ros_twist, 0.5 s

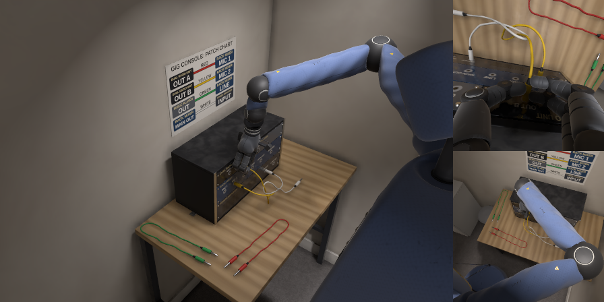R 754 -135 968, 10 4 -99, -40 92 0, 4, tips 0 -15 159, 15 12 159, -15 11 161. Base. Camera -123 597 1861, 66 -48 -58, -58 -81 1

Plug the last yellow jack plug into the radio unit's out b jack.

twist: {linear: {x: -0.010, y: -0.003, z: 0.001}, angular: {x: 0.00, y: 0.00, z: 0.00}}
gripper: {position: 0.027}
thumb: {thumb_x: 0.000, thumb_y: -0.057, thumb_z: 0.027}
index: {index_x: 0.000, index_y: 0.050, index_z: 0.016}
middle: {middle_x: 0.000, middle_y: 0.057, middle_z: 0.017}
cmd_vel: {linear: {x: 0.001, y: 0.000}, angular: {z: 0.002}}
